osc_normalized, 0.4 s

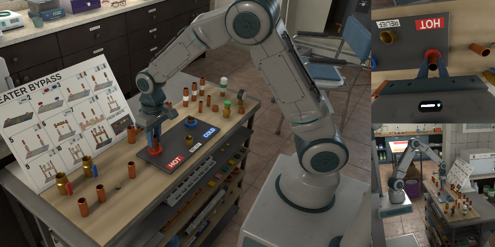R 536 72 68, 0 0 -100, 11 99 0, 22. Base. Camera 55 705 696, 41 -71 -58, -86 -51 2

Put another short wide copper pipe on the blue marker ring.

[-0.001, 0.001, 0.008, 0.000, 0.000, 0.000, 0.39, 0.000, 0.000, 0.000]
